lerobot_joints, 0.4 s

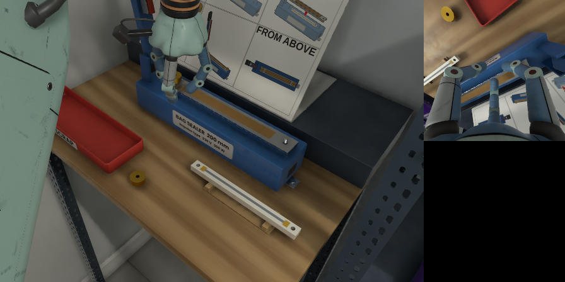R joints -4 29 78 3 62 -1, 559 57 118, 1 7 -100, 100 6 2, 32, tips 0 -24 147, 21 12 147, -21 12 147. Torso joints 239. Base. Camera 48 -141 517, 70 17 -70, 28 -96 4
{"j1.pos": -4.1, "j2.pos": 29.3, "j3.pos": 78.1, "j4.pos": 3.4, "j5.pos": 62.1, "j6.pos": -1.1, "grip.pos": 23, "thumb_x.pos": 0.0, "thumb_y.pos": -24.2, "thumb_z.pos": 146.7, "index_x.pos": 21.0, "index_y.pos": 12.3, "index_z.pos": 146.8, "middle_x.pos": -20.9, "middle_y.pos": 11.8, "middle_z.pos": 146.6, "t1.pos": 239.4, "forward.pos": 0.0, "left.pos": 0.0, "turn_left.pos": 0.0}

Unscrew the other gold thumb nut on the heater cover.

{"j1.pos": -4.1, "j2.pos": 32.7, "j3.pos": 71.3, "j4.pos": 3.6, "j5.pos": 64.9, "j6.pos": 15.6, "grip.pos": 23, "thumb_x.pos": 0.0, "thumb_y.pos": -24.8, "thumb_z.pos": 146.8, "index_x.pos": 21.3, "index_y.pos": 11.9, "index_z.pos": 146.8, "middle_x.pos": -20.8, "middle_y.pos": 11.7, "middle_z.pos": 146.7, "t1.pos": 239.4, "forward.pos": -0.2, "left.pos": 0.1, "turn_left.pos": 0.0}
